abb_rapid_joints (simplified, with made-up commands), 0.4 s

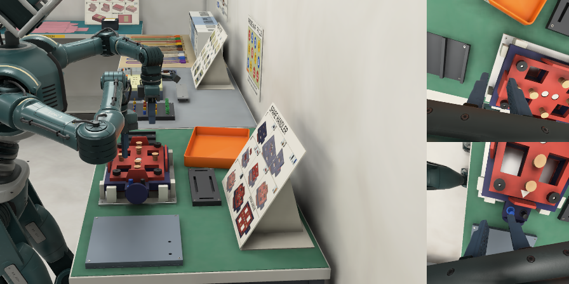R joints 79 41 -74 132 90 -102 153, 316 -125 142, 1 0 -100, 90 44 1, 32. L joints 96 53 -92 115 94 -90 -114, 410 206 142, 0 0 -100, 7 -100 0, 32. Torso joints 428. Base. Camera 427 -1732 763, 9 94 -34, 100 -9 2
T_ROB_R: MoveAbsJ [79.5,41.3,-73.9,132.0,89.8,-101.7,153.4], v10, fine, tool0;
T_ROB_R: g_MoveTo 32.2;
T_ROB_L: MoveAbsJ [95.7,52.5,-92.5,114.8,94.3,-90.4,-113.7], v10, fine, tool0;
T_ROB_L: g_MoveTo 32.0;
Set_torso [427.9];
Set_base [0.0,0.0,0.0];

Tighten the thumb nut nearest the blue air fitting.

T_ROB_R: MoveAbsJ [80.3,53.1,-69.4,132.6,94.2,-103.1,142.9], v200, fine, tool0;
T_ROB_L: MoveAbsJ [97.4,63.7,-90.1,118.6,96.3,-94.1,-121.3], v200, fine, tool0;
Set_base [-0.1,-0.1,0.0];
